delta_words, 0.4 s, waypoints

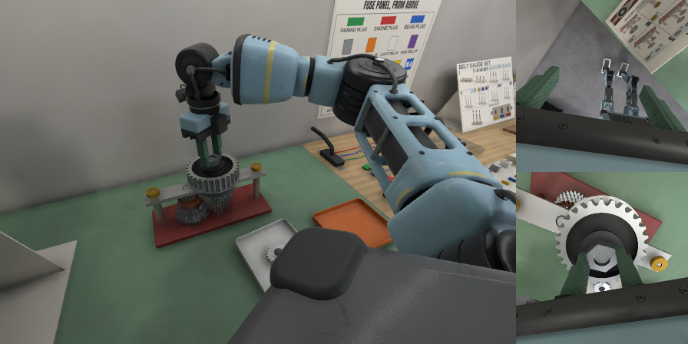R -112 310 490, 0 100 0, 50 0 87, 35. L -415 95 -106, 0 100 0, 59 0 81, 110. Base. Head -54 36. Camera 494, 0 58 81, 100 0 0

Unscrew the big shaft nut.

R up 1 ccw 6 close 35 L right 0 B500500500 E500500
